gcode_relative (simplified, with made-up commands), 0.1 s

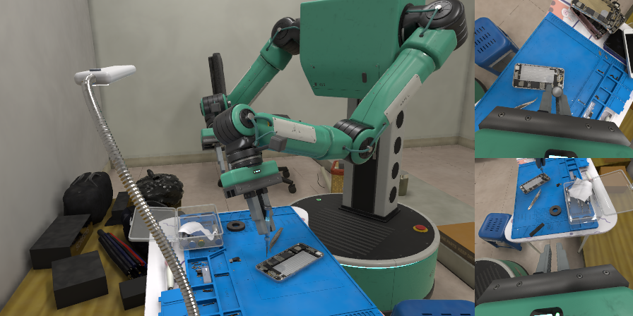R 538 -123 102, 37 59 -72, 84 -54 0, 11. L 710 164 83, 9 44 -89, 99 -16 1, 9. Camera 1198 578 410, -68 -68 -28, -70 71 -3

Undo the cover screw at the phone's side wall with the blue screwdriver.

T1 G91 G1 X0.0 Y-0.1 Z0.0
T2 G91 G1 X-0.7 Y0.6 Z-0.7 A0.2 B-0.3 C-12.2 S0.5
